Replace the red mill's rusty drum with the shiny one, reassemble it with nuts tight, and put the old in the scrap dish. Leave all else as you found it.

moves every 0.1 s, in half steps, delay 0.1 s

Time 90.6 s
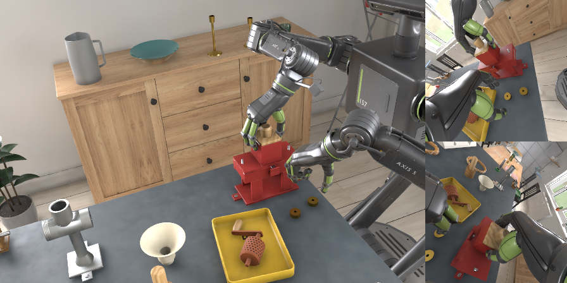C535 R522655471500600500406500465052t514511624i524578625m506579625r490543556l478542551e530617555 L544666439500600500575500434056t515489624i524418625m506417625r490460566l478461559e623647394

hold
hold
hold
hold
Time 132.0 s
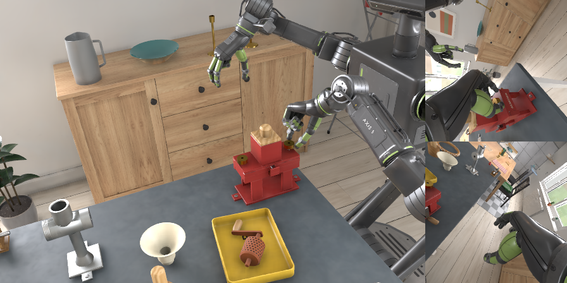C535 R503640533500600500407500464073t515503624i524590625m506591625r490540566l479540559e535623612 L540663481456588483535500406015t515475624i515432625m506457570r490460563l478461557e598648404

L464498488m500500502r500500502
L448500498t495498500
L454502495t491494499
L487500465t492486498
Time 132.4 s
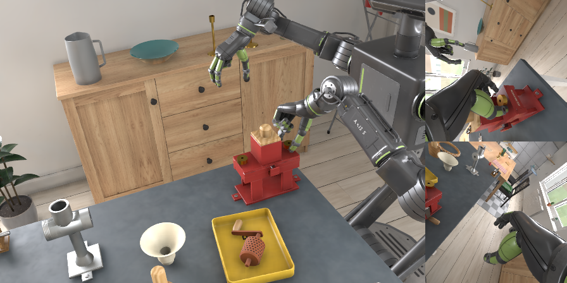C535 R503639533500600501407500464073t515503624i524590625m506591625r490540566l479540559e535623611 L533663480457588483536499407025t517485626i515432625m506457573r490460565l478461559e595649406

L521498456t496488498
L539498485t500497500m500499501l501500501
L545498507t502501501r500500501
L551500499t503503501
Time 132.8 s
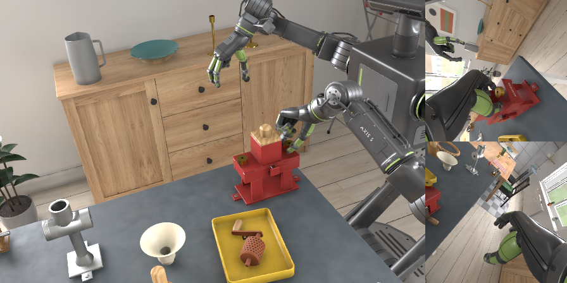C535 R503640533500600500407500464073t515503624i524590625m506591625r490540566l479540559e535623612 L536663475456588484535500406014t513471624i515429626m507457573r490460565l479461559e600650402

L540500503
L508500536i501509499
L479498547i500508499
L465498516i500502500
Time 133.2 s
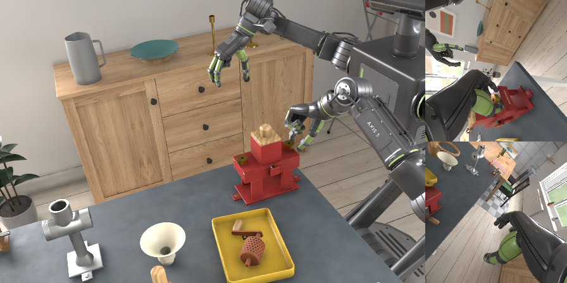C535 R503639533500600500407500464073t515503624i524590625m506591625r490540566l479540559e535623612 L541663480456588484535500406015t515474625i515432625m507456574r490460566l479461560e600649402

L460498493i500499500
L450498500
L456500494t493492499
L491500466t495487498
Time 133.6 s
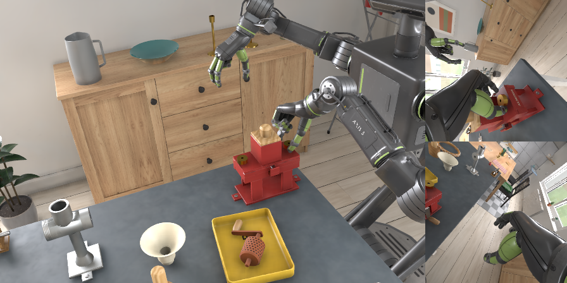C535 R503639533500600501407500464073t515503624i524590625m506591625r490540566l479540559e535623611 L533663480457588483536499407024t516484626i515433625m507456574r490460566l479461560e594649406

L523498457t498489498
L539496485t501498499
L545498507t502502500
L551500499
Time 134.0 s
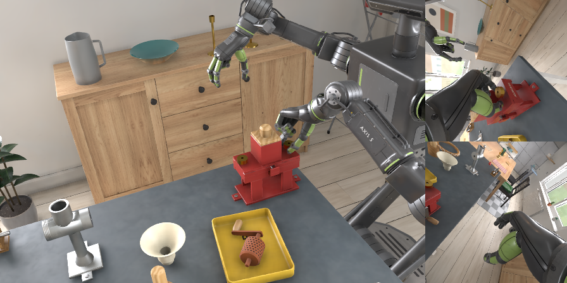C535 R503640533500600500407500464073t515503624i524590625m506591625r490540566l479540559e535623612 L537663475456588483535500406014t514471624i515429626m507456574r490460566l479461560e600650402

L540500503i501505499e521490489
L508500536i501509499
L481498545i501507499
L465498516i500502500
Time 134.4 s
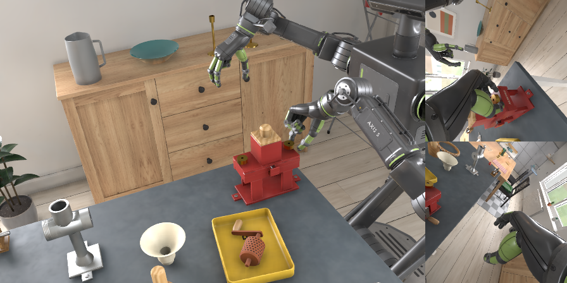C535 R503640533500600500407500464073t515503624i524590625m506591625r490540566l479540559e535623612 L541663480456588483535500406015t515474624i515433625m507456574r490460566l479461560e601649402

L459496494i500499500
L450498500t495497500
L456502494t492492499
L489502464t494486499
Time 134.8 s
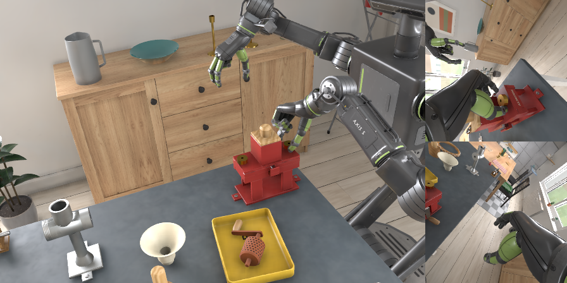C535 R503639533500600501407500464073t515503624i524590625m506591625r490540566l479540559e535623611 L533663480457588483536499407024t516484625i516433625m507456574r490460566l479461560e595648406

L524498455t497489499
L539496485t500498500
L545498507t502502500
L551500499i500501500
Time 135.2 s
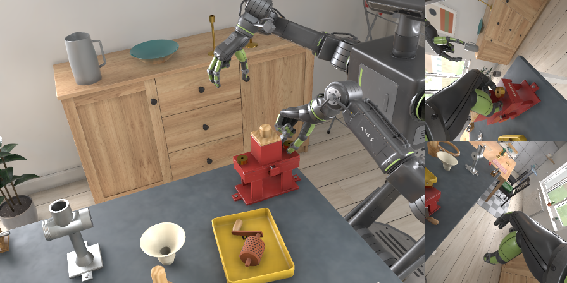C535 R503640533500600500407500464073t515503624i524590625m506591625r490540566l479540559e535623612 L536663475456588484535500406014t513471624i515430626m507456574r490460566l479461560e600650402

L540500503
L508500536i501509499
L479498547i500508499
L467498517i500502500
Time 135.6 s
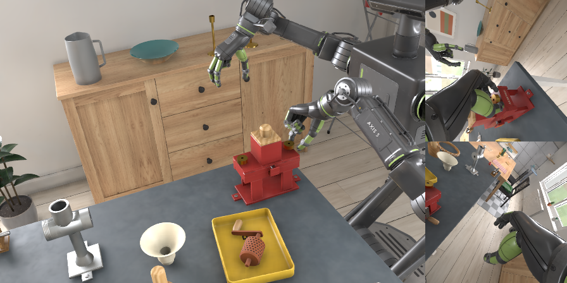C535 R503639533500600500407500464073t515503624i524590625m506591625r490540566l479540559e535623612 L541663480456588484535500406015t515474624i515432625m507456574r490460566l479461560e600649402

L460498493i500499500
L448498498
L456500494t494492499
L491500466t495487499
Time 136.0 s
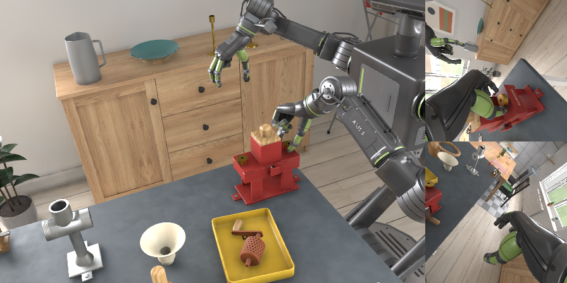C535 R503640533500600501407500464073t515503624i524590625m506591625r490540566l479540559e535623611 L532663480457588483536499407024t516483625i515432625m507456574r490460566l479461560e594649406

L524498455t498490499
L539498485t500498500
L545498507t502502500
L550498500e532490481
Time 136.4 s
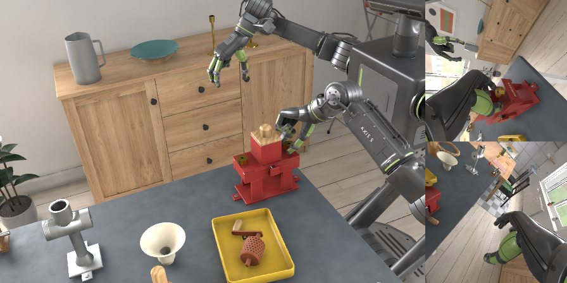C535 R503640533500600500407500464073t515503624i524590625m506591625r490540566l479540559e535623612 L536663475456588483535500406014t513472624i515430626m507456574r490460566l479461560e600650402

L539500505i501505499e522490487
L511500536i501509499e472494514
L481498545i500508499
L465498516i500502500
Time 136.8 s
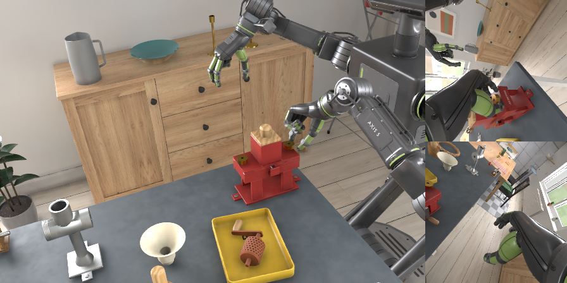C535 R503640533500600500407500464073t515503624i524590625m506591625r490540566l479540559e535622612 L541663480456588483535500406015t515474624i515432625m507456574r490460566l479461560e601648402

L459496494i500499500
L450498500
L452500511t493492499
L472500514t494486498
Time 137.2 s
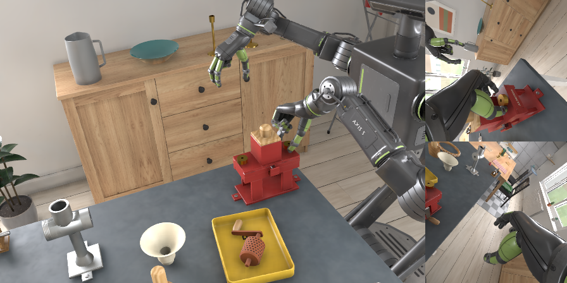C535 R503639533500600501407500464073t515503624i524590625m506591625r490540566l479540559e535623611 L532663480457588483536499407024t516484625i515433625m507456574r490460566l479461560e595648406

Lt497487498
Lt500493499
Lt502501500
hold
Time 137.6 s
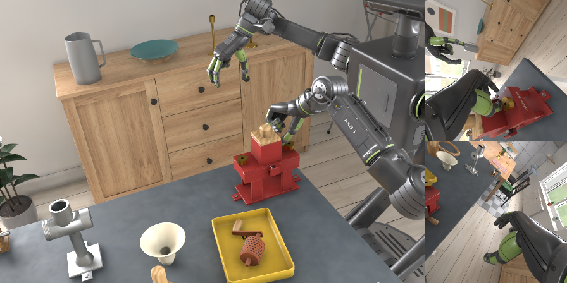C535 R503640534500600500407500464073t515503624i524590625m506591625r490540566l479540559e535623612 L530663482456588483535500406011t513470623i515433625m507456574r490460566l479461560e592649407

Lt502504501
L501500496t502503501
Lt502503501
hold
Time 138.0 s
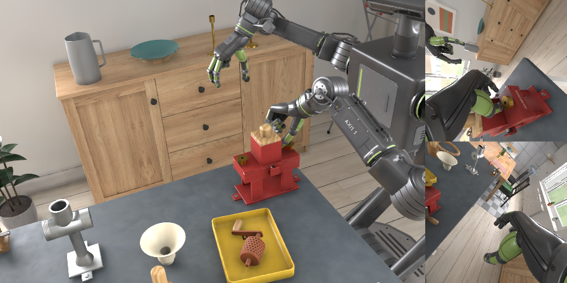C535 R502640533500600500407500464073t515503624i524590625m506591625r490540566l479540559e535623612 L530663481456588483535500407014t514473624i515433625m507456574r490460566l479461560e593649407

L504498498
hold
L505498496t502502500
L513498472
L526500442t502503500
L537500458
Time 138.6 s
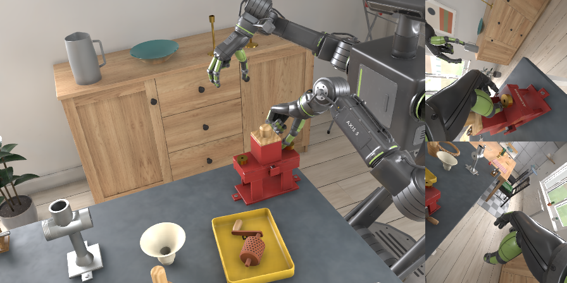C535 R502640534500600500407500464073t515503624i524590625m506591625r490540566l479540559e535623612 L531663479456588483535500406014t515474624i515433625m507456574r490460566l479461560e595649406

L540498497t499500500
L544498508t499499500
L551500499
L532500517t499499500i501510499
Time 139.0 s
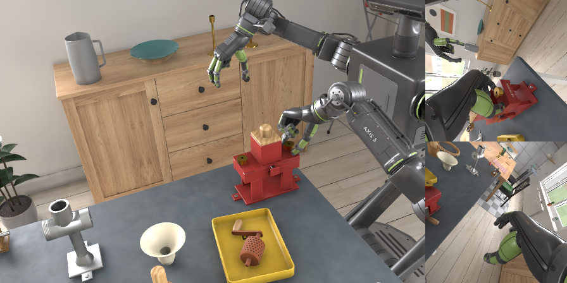C535 R502640533500600500407500464073t515503624i524591625m506591625r490540566l479540559e535623612 L538663475456588484535500406020t516475624i514424626m507456574r490460566l479461560e602650401

L498498546i501513498
L472498537
L463498502i500501500
L458496493i500498501
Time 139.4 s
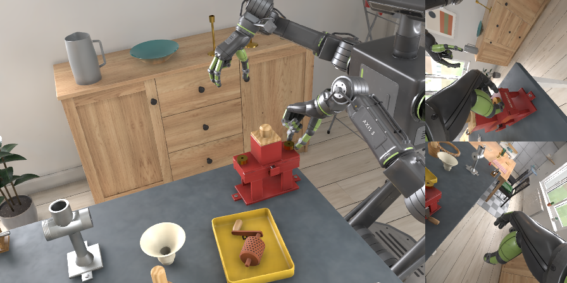C535 R503640533500600500407500464073t515503624i524591625m506591625r490540566l479540559e535623611 L540663481456588483535500406014t516475624i515435625m507456574r490460566l479461560e597649404

L449498504t496496500i500497501
L470500487t496491499
L507498455t498490499
L533496463t500495499
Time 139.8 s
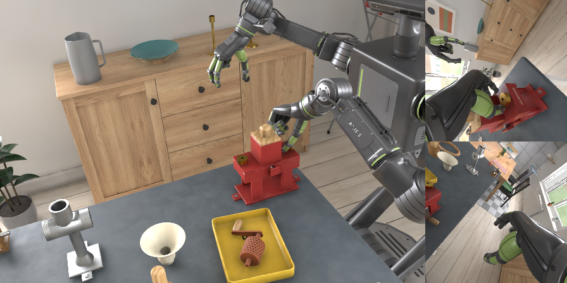C535 R502640533500600500407500464073t515503624i524591625m506591625r490540566l479540559e535623611 L531664478457589483535499407017t514477625i515432626m507456574r490460566l479461560e595650405

L542498497t501500500
L546500505t501502500e521494489
L551500496i501504499e533494483
L531500516i501509499e500496500
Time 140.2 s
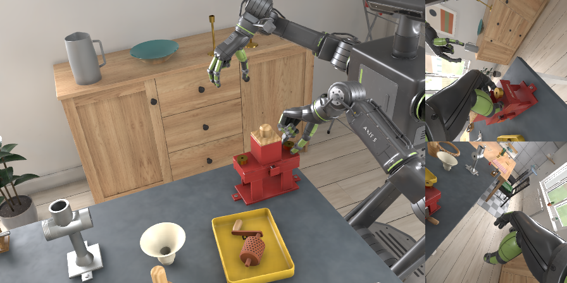C535 R502640533500600500407500464073t515503624i524590625m506591625r490540566l479540559e535623612 L538663475456588484535500406018t515473624i514424626m507456574r490460566l479461560e602650401

L498498546i501513498e452490527
L472498537
L463498502i500501500
L458498493i500498500
